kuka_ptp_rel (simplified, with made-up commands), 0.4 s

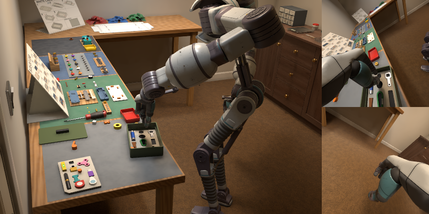R joints 11 63 -86 110 -23 -82 160, 74 -415 515, 0 -1 -100, 50 -86 1, 60, tips 21 18 153, 30 98 155, 6 98 154. L joints 92 133 -108 121 129 -40 -80, 193 613 928, 0 1 -100, -80 60 0, 0, tips 22 -43 153, 24 -74 155, 9 -54 93. Torso joints 502. Base. Camera -431 1791 1676, 38 -81 -45, -90 -43 2

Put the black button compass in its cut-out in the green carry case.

R: GRIP(60.0)
L: PTP_REL {A1 -0.45, A2 -1.07, A3 0.58, A4 0.54, A5 -0.49, A6 0.41, A7 0.78}
L: GRIP(2.4)
L: SET_thumb({thumb_x 0.2, thumb_y 2.0, thumb_z 0.1})
L: SET_index({index_x 0.5, index_y -1.5, index_z -0.6})
